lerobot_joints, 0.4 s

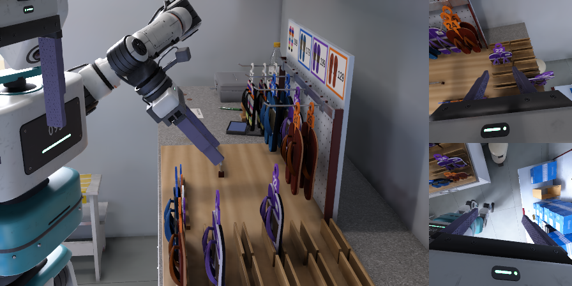R joints -2 140 39 86 -35 115 -151, 311 -311 1345, 0 0 -100, 0 -100 0, 128. L joints 129 28 -95 125 -90 100 114, 428 133 1168, 60 25 -76, 38 -93 -1, 68. Torso joints 392. Base. Camera 702 -836 1572, -25 90 -36, 96 28 1
{"right_j1.pos": -2.1, "right_j2.pos": 140.1, "right_j3.pos": 39.1, "right_j4.pos": 86.3, "right_j5.pos": -35.2, "right_j6.pos": 115.1, "right_j7.pos": -150.8, "right_grip.pos": 100, "left_j1.pos": 128.8, "left_j2.pos": 28.0, "left_j3.pos": -94.9, "left_j4.pos": 124.5, "left_j5.pos": -90.4, "left_j6.pos": 100.0, "left_j7.pos": 113.7, "left_grip.pos": 53, "t1.pos": 391.6, "forward.pos": 0.0, "left.pos": 0.0, "turn_left.pos": 0.0}

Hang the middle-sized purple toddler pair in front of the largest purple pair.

{"right_j1.pos": -2.1, "right_j2.pos": 140.1, "right_j3.pos": 39.1, "right_j4.pos": 86.3, "right_j5.pos": -35.1, "right_j6.pos": 115.1, "right_j7.pos": -150.8, "right_grip.pos": 100, "left_j1.pos": 126.9, "left_j2.pos": 9.4, "left_j3.pos": -95.1, "left_j4.pos": 110.2, "left_j5.pos": -90.4, "left_j6.pos": 99.0, "left_j7.pos": 118.0, "left_grip.pos": 53, "t1.pos": 391.6, "forward.pos": 0.0, "left.pos": 0.0, "turn_left.pos": 0.0}
